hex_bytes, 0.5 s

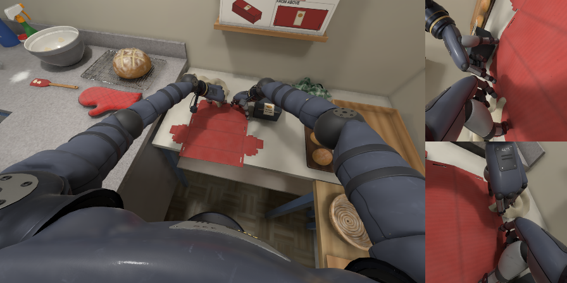R 135 620 545, 5 100 -6, -62 8 78, 72, tips 15 -12 123, 15 106 124, 6 43 75, -10 40 66, -22 39 60. L 24 618 603, 8 89 46, -100 4 9, 34, tips 15 -13 124, 15 -80 125, 6 -43 74, -10 -40 66, -22 -39 59. Base. Camera 636, 0 86 51, 100 0 0

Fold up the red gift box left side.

80080080080080080044D8008008008008008008008008008008008008008008008127FF808800800800FB87F66F57D48139177DA8018087CC8018007C980A8057D7800800800
